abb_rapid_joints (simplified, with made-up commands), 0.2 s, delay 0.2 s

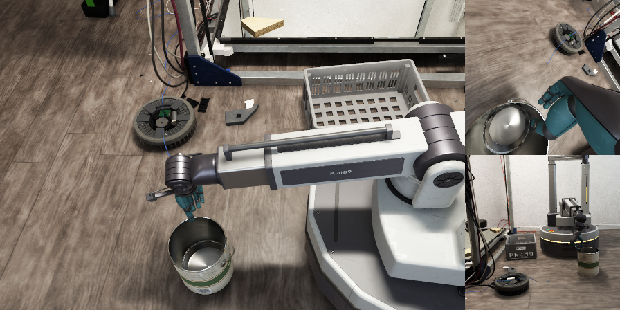R joints -9 84 90 -13 -80 75, 631 76 221, -18 35 -92, 40 -83 -39, 30, tips 15 25 122, 21 70 123, 4 70 123, -12 70 119, -27 72 107. Torso joints 12. Camera 302 600 1239, 19 -58 -79, -98 -18 -11
MoveAbsJ [-9.2,83.7,89.8,-13.5,-80.2,74.9], v10, fine, tool0;
g_MoveTo 30.0;
Set_thumb [15.0,24.8,122.1];
Set_index [20.5,70.1,122.6];
Set_middle [4.3,69.6,122.8];
Set_ring [-12.4,70.2,119.0];
Set_little [-27.2,72.0,107.5];
Set_torso [11.9];

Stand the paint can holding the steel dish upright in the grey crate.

MoveAbsJ [-9.1,77.9,99.7,-13.8,-74.6,76.2], v200, fine, tool0;
g_MoveTo 16.7;
Set_thumb [15.0,32.0,122.1];
Set_index [21.5,65.7,122.6];
Set_middle [4.4,61.0,122.8];
Set_ring [-12.4,63.3,119.0];
Set_little [-27.3,62.7,107.5];
